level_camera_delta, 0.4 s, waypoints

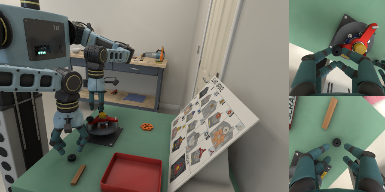R -209 358 453, 0 100 0, -93 0 -38, 33, tips 19 -25 131, 19 25 131, -19 24 131, -19 -24 131. L -178 304 645, 0 100 0, 29 0 -96, 19, tips 18 18 130, 19 -18 130, -19 -6 126, -19 6 127. Base. Camera 403, 3 34 94, 100 -9 0

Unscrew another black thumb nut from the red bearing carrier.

R501500501500501500500t500500500i500500500m500500500r500500500 L502500495500467500485t500489496i500517493m500504498r500495498 B500500500
